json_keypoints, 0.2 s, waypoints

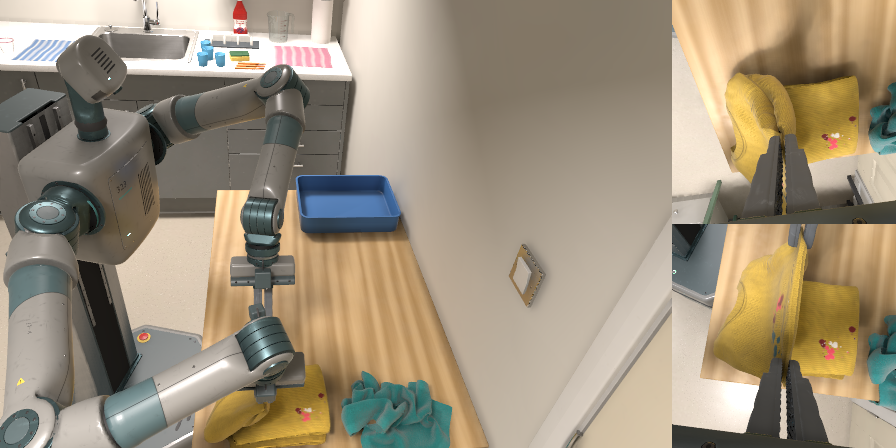R 556 -384 963, -8 30 -95, 96 28 0, 7. L 510 -232 962, 8 -29 -95, 96 28 0, 5. Base. Camera 704 -914 1798, -7 79 -61, 98 16 8
{"right": {"points": [565.8, -419.6, 1077.0, 543.0, -387.8, 962.8, 568.5, -380.4, 962.9]}, "left": {"points": [499.6, -196.9, 1076.0, 521.4, -228.3, 961.6, 497.7, -235.2, 961.6]}, "base": [0.0, 0.0, 0.000]}

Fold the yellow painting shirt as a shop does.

{"right": {"points": [583.2, -414.5, 1065.9, 557.2, -384.0, 952.1, 581.2, -377.0, 951.3]}, "left": {"points": [515.9, -192.0, 1064.9, 534.0, -224.9, 950.4, 512.0, -231.3, 951.0]}}
